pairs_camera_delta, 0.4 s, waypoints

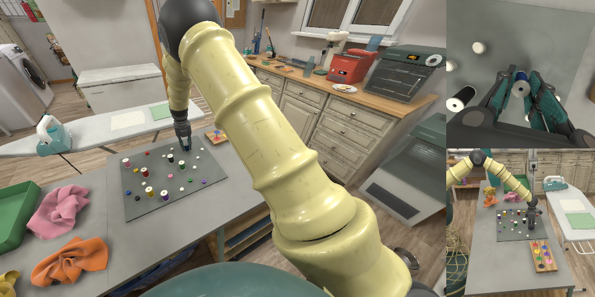R -209 -17 908, 0 76 66, 95 -21 24, 23. Base. Camera 626, 0 -76 -65

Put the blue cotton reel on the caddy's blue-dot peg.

position x=+97 y=-124 z=+26 rotation rx=-0.2 ry=-0.1 rz=+0.2 grip=-22 | base forward=+0 left=+0 turn_left=+0.0
